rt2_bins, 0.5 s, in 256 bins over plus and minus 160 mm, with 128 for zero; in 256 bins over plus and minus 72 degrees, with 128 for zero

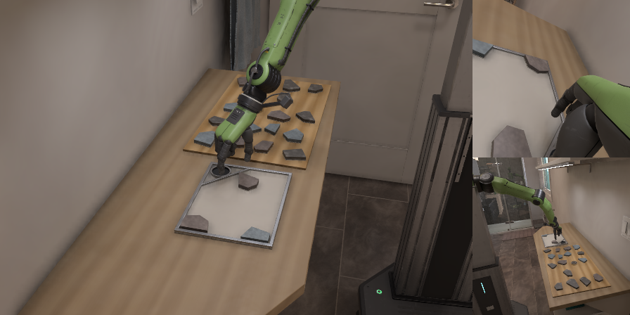R 186 -655 61, -1 -1 -100, 76 -64 0, 46, tips 15 5 124, 15 88 125, 6 43 75, -10 40 66. Base. Camera 1227 -505 732, -84 -12 -53, -14 99 1

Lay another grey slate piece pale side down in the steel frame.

0 25 152 130 147 127 158 132 128 128 128 128 128 128 128 128 128 128 128 128 128 128 128
